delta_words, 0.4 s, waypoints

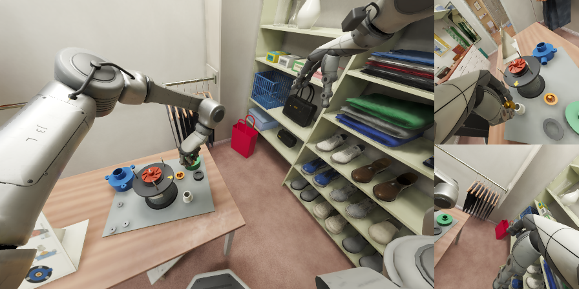R 259 172 399, 0 100 0, -13 0 99, 104, tips 9 -10 133, 25 112 135, 7 113 135, -11 113 131. L -111 474 410, 0 100 1, 77 -1 64, 16, tips 16 -35 134, 25 -66 135, 7 -67 135, -11 -47 60. Base. Camera 699, 0 68 73, 100 0 0

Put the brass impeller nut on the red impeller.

R left 1 tipaway 0 L left 69 up 33 near 15 ccw 18 close 15t500483495i499508498m500510496r500500500 B500500500
